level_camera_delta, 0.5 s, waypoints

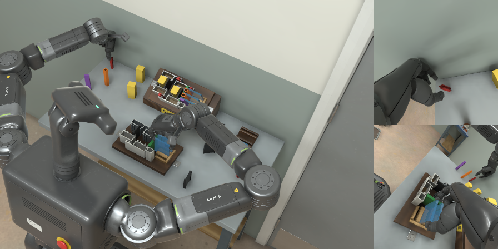R -4 1192 876, 0 100 0, -86 0 51, 37, tips 15 10 124, 15 79 125, 6 45 63, -10 42 56, -22 42 51. L -224 1196 1307, 0 100 0, -14 0 -99, 19, tips 15 -23 125, 15 -70 126, 6 -43 74, -10 -40 66, -21 -39 59. Base. Camera 1277, 5 78 62, 100 -7 0

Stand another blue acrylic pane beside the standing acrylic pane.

R501500499500500500486t499500500i500499500m500500500r500500500l501500500 L500511500500501500490t500493500i500506500m499500500r500500499l501500500 B500500500
